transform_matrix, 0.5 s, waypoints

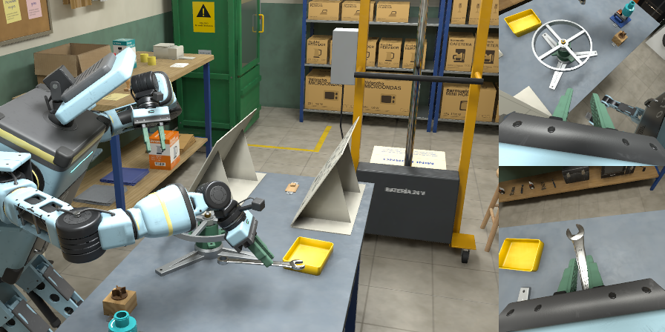R 732 -282 130, 63 0 -77, -1 -100 0, 17. L 360 112 269, 25 -52 -82, -90 -43 0, 34. Base. Camera 816 -1514 847, -10 93 -36, 99 10 0
right matrix: 0.772 -0.012 0.635 0.732 -0.012 -1.000 -0.004 -0.282 0.635 -0.005 -0.773 0.130; gripper: 0.017
left matrix: 0.353 -0.901 0.252 0.360 -0.737 -0.434 -0.518 0.112 0.576 -0.003 -0.817 0.269; gripper: 0.034
base: 0.000 0.000 0.000

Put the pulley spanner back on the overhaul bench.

right matrix: 0.768 -0.032 0.640 0.777 -0.024 -0.999 -0.020 -0.315 0.640 0.000 -0.768 0.053; gripper: 0.007
left matrix: 0.353 -0.901 0.252 0.360 -0.737 -0.433 -0.519 0.112 0.577 -0.002 -0.817 0.269
